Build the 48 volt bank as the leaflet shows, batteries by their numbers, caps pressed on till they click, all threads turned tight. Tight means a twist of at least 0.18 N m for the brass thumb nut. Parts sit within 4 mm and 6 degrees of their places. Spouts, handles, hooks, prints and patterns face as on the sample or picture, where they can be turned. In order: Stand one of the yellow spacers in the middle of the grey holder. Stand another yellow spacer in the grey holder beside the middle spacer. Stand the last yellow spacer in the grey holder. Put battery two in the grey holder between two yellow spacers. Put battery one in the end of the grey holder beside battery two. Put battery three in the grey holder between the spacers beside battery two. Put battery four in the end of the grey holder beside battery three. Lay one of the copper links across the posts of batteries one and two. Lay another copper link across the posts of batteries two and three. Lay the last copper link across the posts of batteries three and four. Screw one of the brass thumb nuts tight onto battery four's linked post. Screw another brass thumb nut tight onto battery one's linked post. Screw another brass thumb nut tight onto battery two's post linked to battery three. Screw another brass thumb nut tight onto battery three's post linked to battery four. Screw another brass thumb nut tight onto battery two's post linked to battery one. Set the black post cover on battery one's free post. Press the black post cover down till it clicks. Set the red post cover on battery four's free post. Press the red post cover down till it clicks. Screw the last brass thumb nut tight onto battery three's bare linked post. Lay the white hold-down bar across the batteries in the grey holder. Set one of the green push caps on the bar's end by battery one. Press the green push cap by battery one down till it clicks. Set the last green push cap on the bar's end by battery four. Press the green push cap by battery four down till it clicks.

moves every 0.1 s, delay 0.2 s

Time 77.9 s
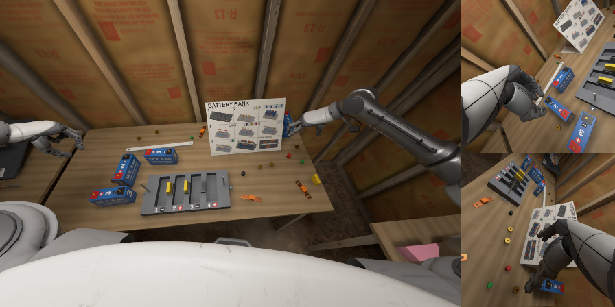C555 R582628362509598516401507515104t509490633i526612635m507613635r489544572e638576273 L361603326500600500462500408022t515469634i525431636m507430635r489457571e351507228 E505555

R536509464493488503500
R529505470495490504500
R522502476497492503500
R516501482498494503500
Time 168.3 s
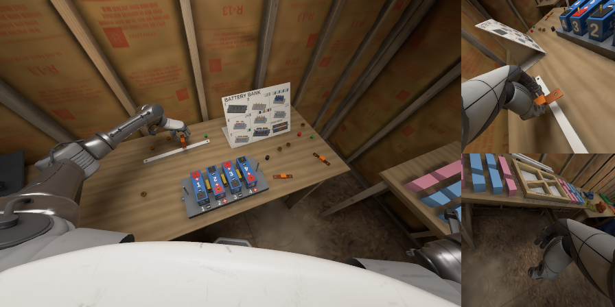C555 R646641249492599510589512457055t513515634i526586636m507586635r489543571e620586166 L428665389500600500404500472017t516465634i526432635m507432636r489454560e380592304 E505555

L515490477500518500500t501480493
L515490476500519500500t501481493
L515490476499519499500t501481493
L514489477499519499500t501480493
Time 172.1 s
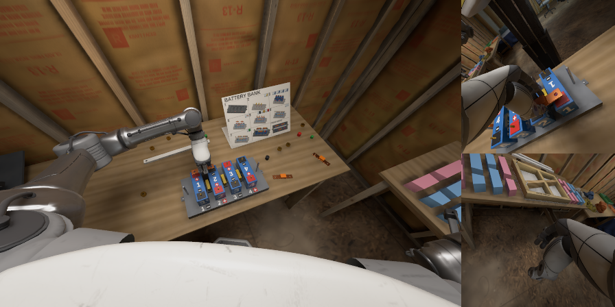C555 R646641249492599510589512457055t513515634i526586636m507586635r489543571e620586167 L464651336500600500466500594017t516465634i525433635m507433636r489454560e389590312 E505555

L499508499t500480494
L499510499t500480494
L499510499t500480493
L499508499t500480493
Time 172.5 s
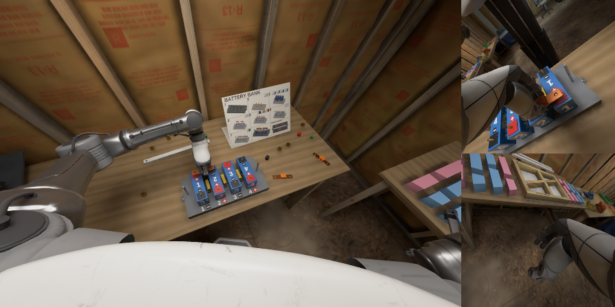C555 R646641249492599510589512457055t513515634i526586636m507586635r489543571e620586166 L464653336500600500467500595017t516466634i525433635m507433636r489454560e389591312 E505555

L499505499t500480493
Lt500480493
Lt500480494
Lt500480494
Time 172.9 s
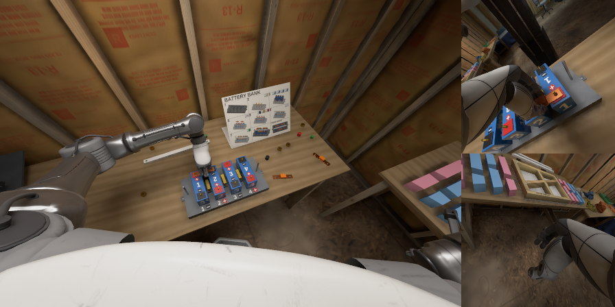C555 R646641249492599510589512457055t513515634i526586636m507586635r489543571e620586167 L464657336500600500467500595017t516466634i525433635m507433636r489454560e390593312 E505555

Lt500487496i499506498m499506497
Lt500497499i500501499m500502499
Lt500501500i500499500m500499500
hold
Li500499500m500499500
Lt500501500i500499500m500499500
Lt500503500i500496500m500496500
Lt499505499i500496500m500496500r500502504
Lt499503500r500503507
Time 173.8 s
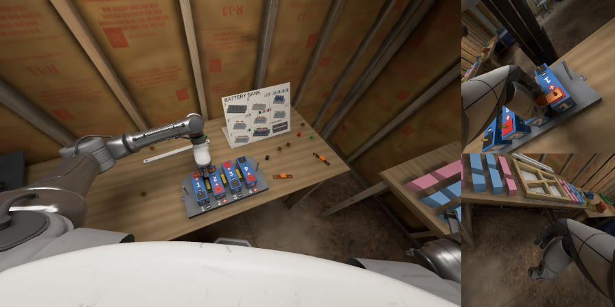C555 R646641249492599510589512457055t513515634i526586636m507586635r489543571e620586167 L464657336500600500467500595022t515468635i526430635m507430636r489454560e390593311 E505555

Li500499500r500502508
R499500501500499500500t500502500i500497500m500497500 L499497499r500501506
R498501509500497500500t501505500i500494500m500494500 L499489500r500500504
R496503520500495499500t501508500 L496481500500498500500r500500503
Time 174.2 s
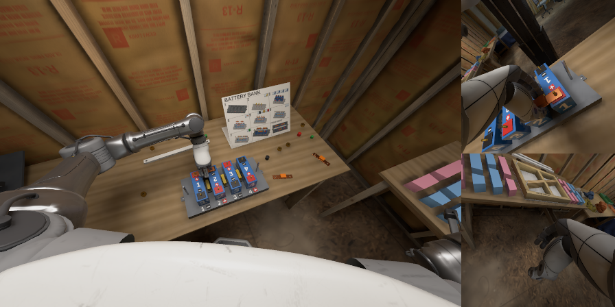C555 R646641249492599510590512457055t513515634i526586636m507586635r489543571e620586167 L464657336500600500467500595029t515472635i526427635m507427636r489457567e390593311 E505555

R494507534499491499500t501504500i500495500m500495500 L487478502500491500500
R493509545499487499500t501504500i500494500m500495500e523510539 L478479503499485499500m499501499
R492510551499486499500t501504500e524510544 L470484505500482499500
R491510552500485499500t500502500i500498500m500499500e520511546 L467488505500481500500
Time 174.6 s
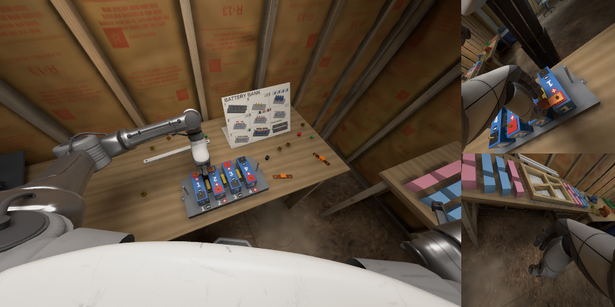C555 R644644260492599508593511466042t514522634i526579636m507579635r489543571e626590178 L461649336500600501460499591029t515472635i526427635m507427636r489457571e383589310 E505555

R491511553500485499500t501516496i499492498m500492497r500500498e517512547 L465491505500480500500
R491511553500485499500t500501500i499500500m500499500r501500500e514511548 L465492505500480500500
R492511553500485499500i500501500e510511547 L465494506500480500500
R492511553500485499500r500500501e507511546 L465495506500481500500
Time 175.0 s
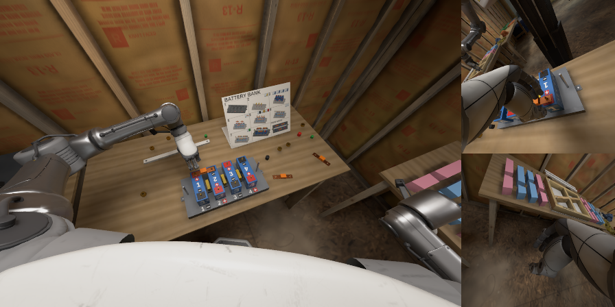C555 R641648282492600504599508487026t515531633i525572635m507573634r489543570e634594197 L448644339500600501436500577028t515472635i526427635m506428635r489457571e371583300 E505555

R492511553500485498500e504512546 L464495506500481500500
R492511553501485498500e502511545 L465494505500481500500
R491511553501485499500e500510544 L465494505500480499500
R491511553501485499500e497509543 L465494505500480499500
